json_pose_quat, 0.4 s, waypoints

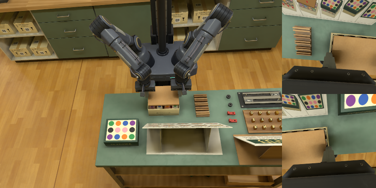R 384 -105 127, 0 1 -100, 0 -100 -1, 0. L 383 92 127, 1 -1 -100, 0 -100 1, 0. Base. Camera 1120 -7 1255, -55 -10 -83, -2 99 -10
{"right": {"position": [0.384, -0.105, 0.127], "rotation": [0.004, -1.000, 0.001, 0.001], "gripper": 0.000}, "left": {"position": [0.383, 0.092, 0.127], "rotation": [0.005, 1.000, 0.001, 0.003], "gripper": 0.000}, "base": [0.000, 0.000, 0.000]}

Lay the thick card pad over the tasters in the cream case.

{"right": {"position": [0.388, -0.098, 0.123], "rotation": [0.013, -1.000, -0.003, -0.001]}, "left": {"position": [0.386, 0.088, 0.123], "rotation": [0.014, 1.000, 0.005, 0.006]}}
